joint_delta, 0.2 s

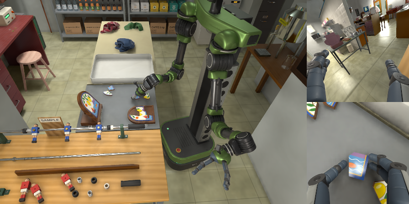R joints -34 0 115 -29 -80 166, 486 -104 21, 18 -54 -82, -87 -48 12, 49, tips 0 -34 145, 12 33 147, -12 33 147. L joints 78 20 110 66 -99 27, 386 738 258, 79 58 -18, 47 -77 -42, 126, tips 0 75 145, 12 -74 147, -12 -74 147. Torso joints 552. Base. Camera 769 1011 1082, -26 -67 -70, -95 32 4

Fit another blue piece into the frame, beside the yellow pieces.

R500500499501500500492t500504500i500495500m500495500 B500500500
